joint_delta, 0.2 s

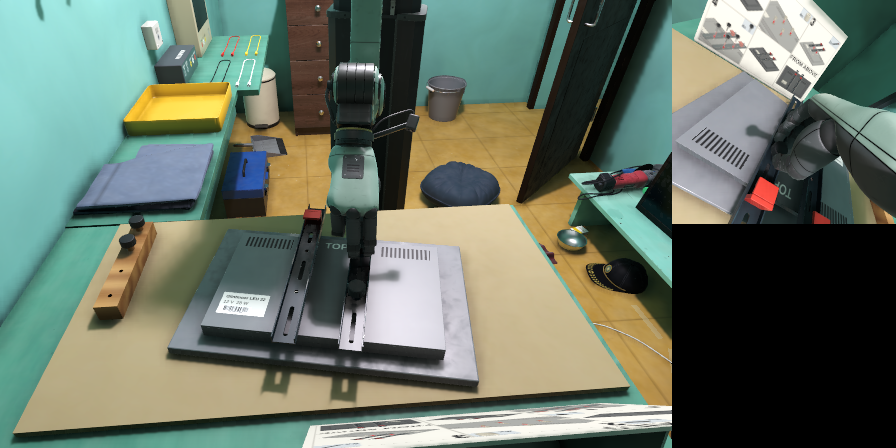R joints -6 3 118 0 -84 0, 568 69 106, 0 0 -100, 99 10 0, 18, tips 19 37 148, 31 74 150, 8 73 149, -13 50 69. Torso joints 684. Base. Camera 1128 142 595, -76 -16 -62, -20 98 -1

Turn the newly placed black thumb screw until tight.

R441501498365479695485t503512497i498494498m499495498r500501498 B500500500
